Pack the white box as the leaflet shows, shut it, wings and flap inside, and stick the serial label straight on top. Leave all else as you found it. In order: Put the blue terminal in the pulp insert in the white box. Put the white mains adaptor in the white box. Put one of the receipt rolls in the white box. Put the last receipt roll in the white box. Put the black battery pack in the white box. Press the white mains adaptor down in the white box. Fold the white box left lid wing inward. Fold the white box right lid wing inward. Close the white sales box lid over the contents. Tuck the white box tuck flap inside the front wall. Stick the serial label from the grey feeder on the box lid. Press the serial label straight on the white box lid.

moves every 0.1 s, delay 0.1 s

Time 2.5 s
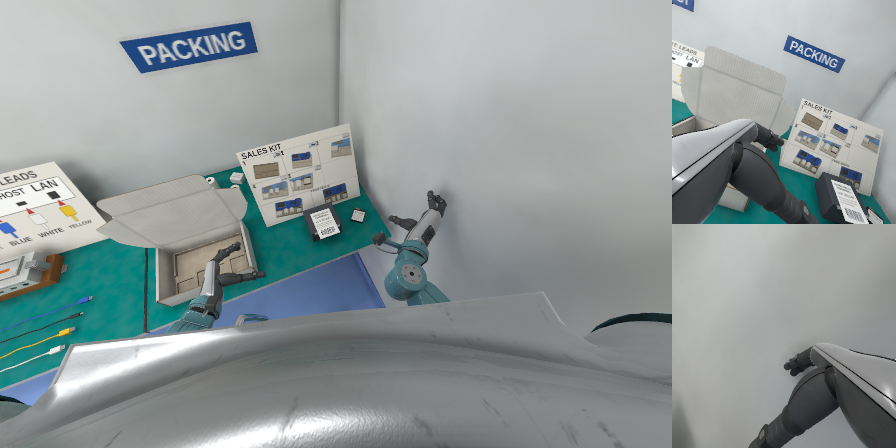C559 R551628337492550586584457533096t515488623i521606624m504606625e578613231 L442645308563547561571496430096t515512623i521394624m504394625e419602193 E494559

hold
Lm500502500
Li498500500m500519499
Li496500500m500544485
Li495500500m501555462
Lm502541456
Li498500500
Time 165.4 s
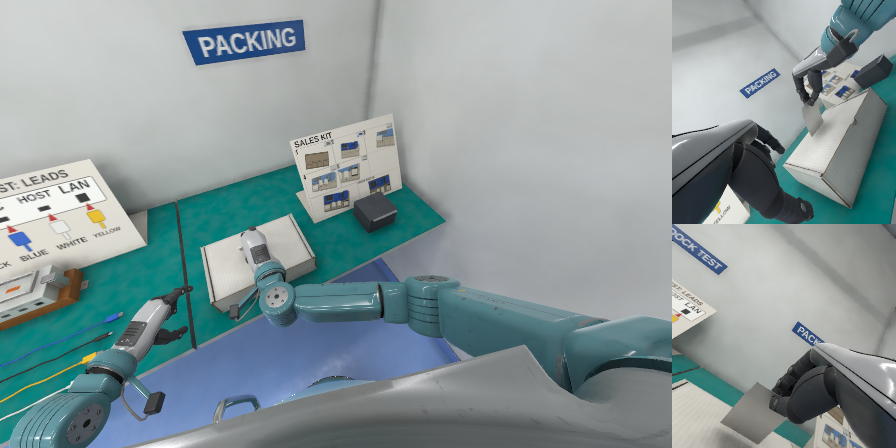C550 R444624339458566563479426564000t515537624i521549625m504551625e543604289 L414634298503585553495553415051t515498624i515408626m507456574e409598181 E488550

R493495512503500501500e492491508
hold
R500500500
hold
hold
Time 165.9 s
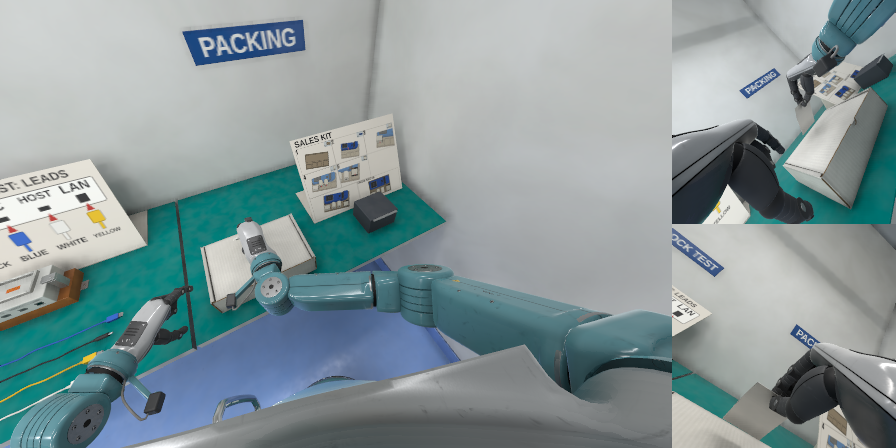C550 R441623344457564564480424562000t515537624i521549625m504551625e539600293 L414634298503585553495553415051t515498624i515408626m507456574e409598182 E488550

R500506500 L501499516499507499500
R500511500500501499500 L503497532498514497500
R499514501500502499500 L503497540498517497500
R500514501501502499500 L503497538498517497500
R501510499 L501497529498513498500e452469549
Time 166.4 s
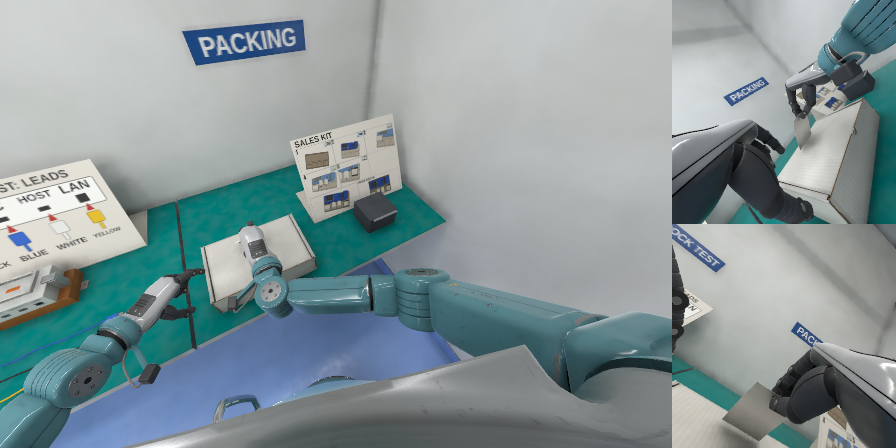C550 R442627344459564565481424562000t515537624i521549625m504551625e538601291 L416634311516586549480551417051t515498624i515408626m507456574e392594196 E488550

R501505498 L501497521499509498500e468472539
R501503497 L501498517499508498500e477475534
R502503497 L498499517499507499500
R502506496 L499499523498509499500
R503508494 L502498532498514498500
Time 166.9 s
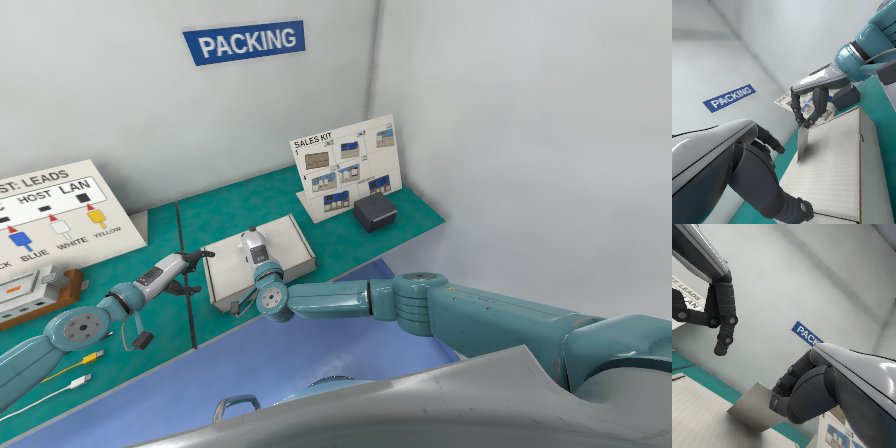C550 R442630343460563566481424562000t515537624i521549625m504551625e537602290 L416633323526587543467549420051t515498624i515408626m507456574e375581217 E488550

R504509493 L504496537498517496500
R504510494 L504496539498517496500
R504511494 L504496539498516497500
R503510495 L504497539498516498500
R502507497 L503497528499512498500
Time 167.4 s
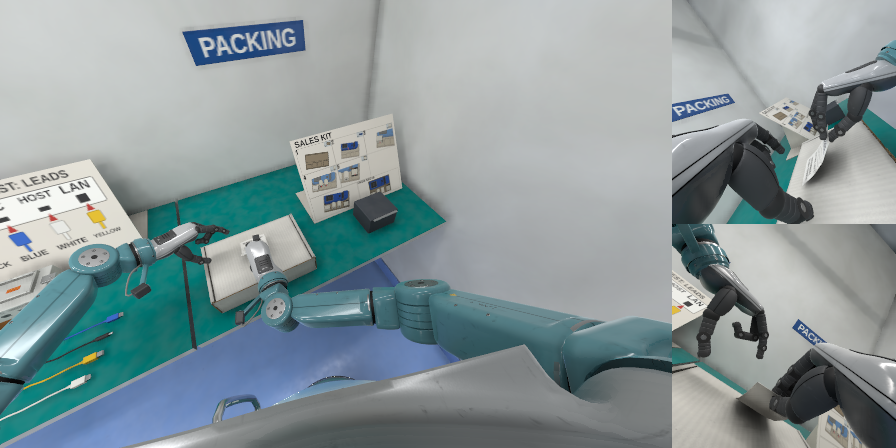C550 R444636339460563566481424562000t515537624i521549625m504551625e539604287 L419631342542586529447550431051t515498624i515408626m507456574e385593240 E488550

L501499512499506499500
hold
hold
L500500500
hold
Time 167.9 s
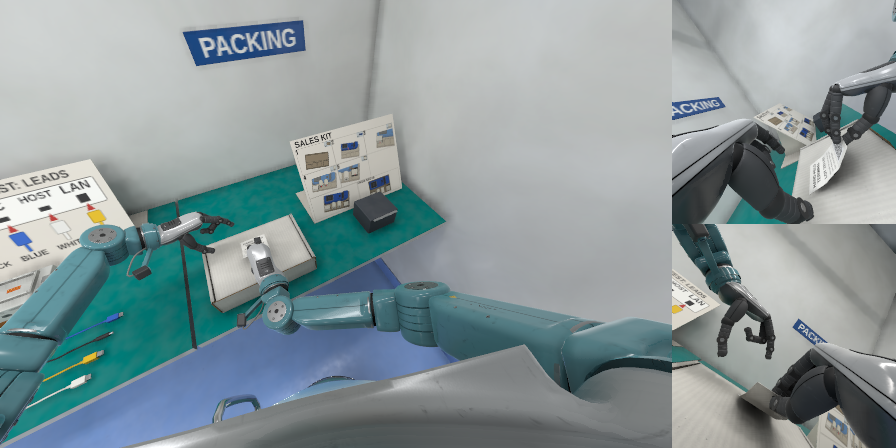C550 R444637339460563566481424562000t515537624i521549625m504551625e539604287 L419631347546585525442550435051t515498624i515408626m507456574e390592253 E488550

hold
Rt501502499
Rt500501500i500499500
Rt499500500i500501500m500501500
Rt500499500
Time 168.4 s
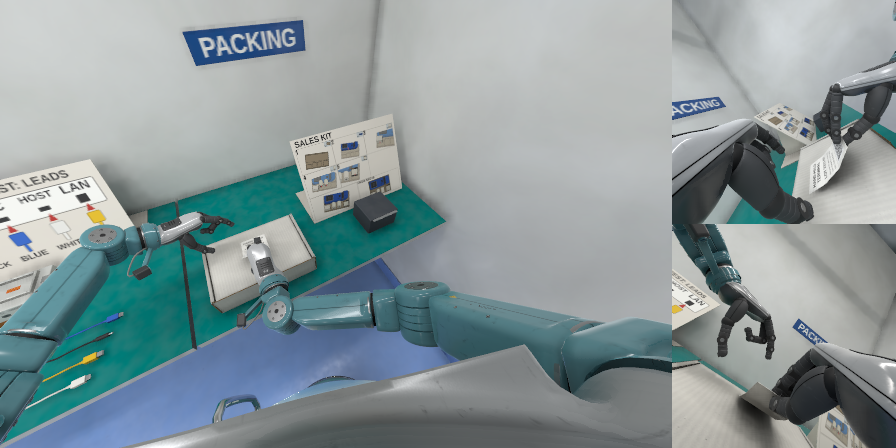C550 R444637339460564566481424562000t515536624i521549625m504551625e539604286 L419631347545586525442549435051t515498624i515408626m507456574e390592253 E488550

Rt500498500i500502500m500502500
Rt500497500i500503500m500503500
Rt500496500i500504500m500504500
Rt500493500i500510500m500508500
Rt500493501i500510501m500507501
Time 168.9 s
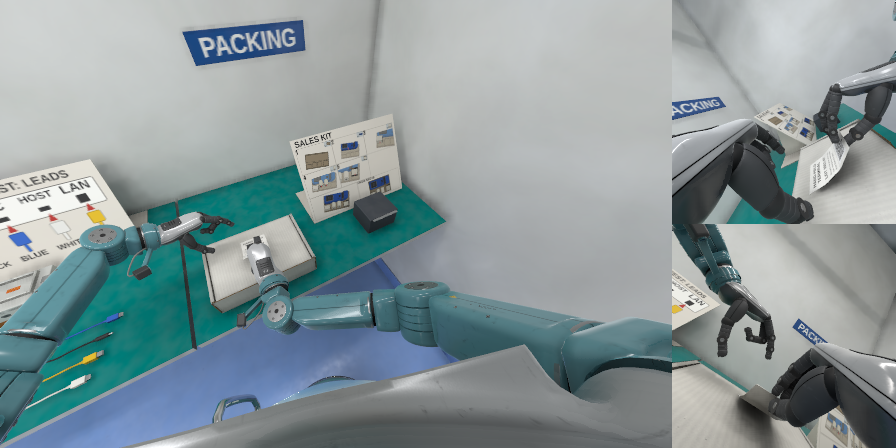C550 R444637339460564566481424562006t515533624i521552625m504555625e538604286 L419631347545586525442549435051t515498624i515408626m507456574e390592253 E488550

Rt500494501m500506501
hold
Rt501498500
hold
hold
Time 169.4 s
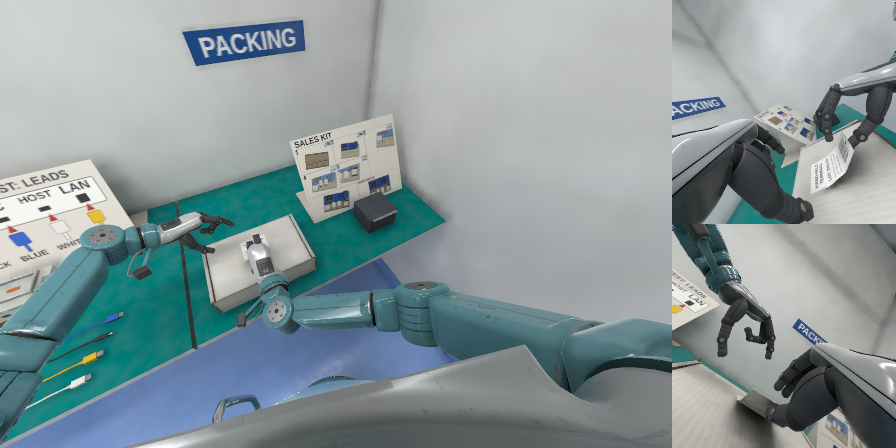C550 R444637339460564566481424562020t515526625i521561625m504562626e539604287 L419631347545586525442549435051t515498624i515408626m507456574e390592253 E488550

Rt500501500
hold
R501502499 L507501502
R501504497t500501500 L517503506
R502507497t500501500 L526505509
